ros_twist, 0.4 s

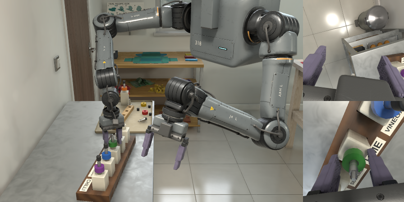R 432 -210 986, 1 0 -100, 99 -11 1, 48. L 490 220 1142, 33 1 -94, 50 -85 17, 94. Camera 967 874 1640, -52 -77 -36, -82 57 -1

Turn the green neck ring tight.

right_twist: {linear: {x: 0.000, y: 0.000, z: 0.000}, angular: {x: 0.01, y: 0.02, z: 0.00}}
right_gripper: {position: 0.000}
left_twist: {linear: {x: 0.000, y: 0.000, z: 0.000}, angular: {x: 0.00, y: 0.00, z: 0.00}}
left_gripper: {position: 0.094}
